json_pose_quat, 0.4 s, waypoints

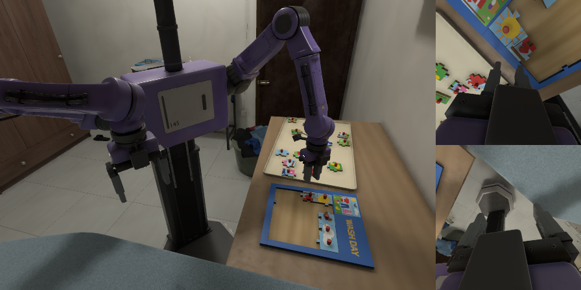R 381 -248 295, 0 0 -100, 0 -100 0, 94. L 419 326 72, 1 0 -100, -21 -98 0, 30. Base. Camera 858 -318 649, -75 43 -50, 53 84 -7
{"right": {"position": [0.381, -0.248, 0.295], "rotation": [0.000, -1.000, 0.001, 0.000], "gripper": 0.094}, "left": {"position": [0.419, 0.326, 0.072], "rotation": [0.001, -0.994, 0.108, -0.003], "gripper": 0.030}, "base": [0.000, 0.000, 0.000]}

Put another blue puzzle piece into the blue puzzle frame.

{"right": {"position": [0.382, -0.248, 0.295]}, "left": {"position": [0.390, 0.363, 0.077], "rotation": [0.000, -0.974, -0.227, 0.000]}}
